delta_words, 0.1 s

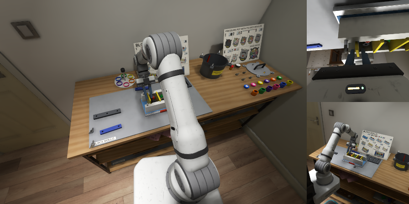R -27 572 508, 21 74 -64, 95 0 32, 21. Base. Camera 678, 0 77 63, 100 0 0

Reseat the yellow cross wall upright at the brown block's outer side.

R down 4 B500500500
